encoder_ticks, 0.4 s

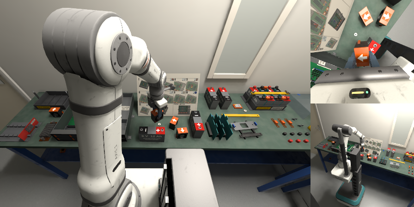R joints 110 14 122 -1 44 37, -86 -391 192, -2 0 -100, -56 83 1, 37. Torso joints 555. Base. Head -90 46. Camera -76 69 737, 0 -70 -72, -100 0 0
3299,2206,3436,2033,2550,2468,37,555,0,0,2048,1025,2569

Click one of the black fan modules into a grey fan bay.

3301,2206,3435,2034,2551,2465,26,555,49,0,2048,1026,2569
